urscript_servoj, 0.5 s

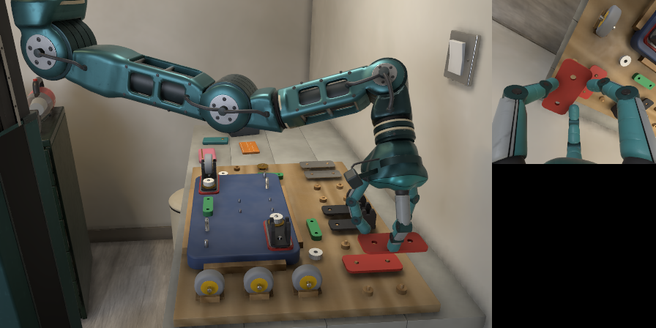R joints 9 69 39 -38 -93 -114, 673 -166 938, 0 0 -100, -14 99 0, 50, tips 0 -36 153, 27 16 152, -28 16 152. Torso joints 578. Base. Camera 497 -789 1323, -8 91 -40, 100 8 -1
servoj([0.1631, 1.2052, 0.6731, -0.6617, -1.6211, -1.9948])
rq_move(169)
set_thumb([0.000, -0.036, 0.153])
set_index([0.027, 0.016, 0.152])
set_middle([-0.028, 0.016, 0.152])
set_torso([0.578])
set_base([0.000, 0.000, 0.0000])

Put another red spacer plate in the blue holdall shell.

servoj([0.1631, 1.1998, 0.6692, -0.6615, -1.6142, -1.9892])
rq_move(195)
set_thumb([0.000, -0.030, 0.151])
set_index([0.024, 0.014, 0.151])
set_middle([-0.023, 0.014, 0.151])
set_torso([0.628])
set_base([0.000, 0.000, -0.0002])
